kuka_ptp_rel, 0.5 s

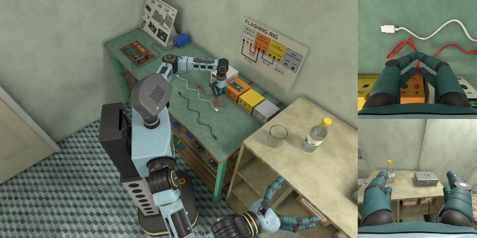R joints 20 56 44 121 -98 75 -100, 456 -411 471, 96 28 -7, 29 -94 18, 112, tips 19 -66 131, 19 66 131, -19 66 131, -19 -66 131. L joints 60 74 -62 93 86 -93 -42, 446 417 56, -8 -5 -100, -51 86 0, 0, tips 19 4 131, 19 -5 133, -19 -9 131, -19 11 131. Torso joints 655. Base. Camera 153 -582 1157, 1 61 -80, 99 -12 -7

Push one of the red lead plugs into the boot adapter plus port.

L: PTP_REL {A1 0.64, A2 -2.16, A3 0.23, A4 -3.89, A5 -1.32, A6 0.24, A7 -0.88}
L: GRIP(0.6)
